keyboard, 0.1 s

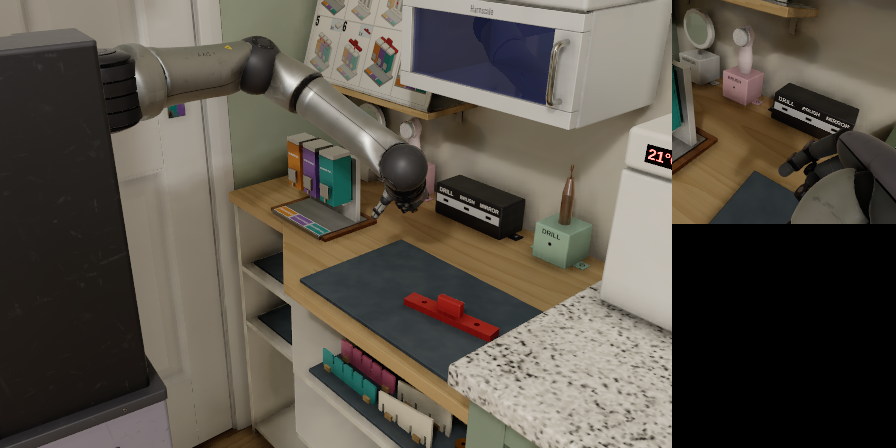R 89 497 1099, -41 80 44, 73 0 68, 34, tips 13 7 105, 13 71 105, 5 36 62, -8 33 56. Base. Camera 1365, 0 43 90, 100 1 0

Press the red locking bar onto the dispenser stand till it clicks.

> d11 f7 s20 q1
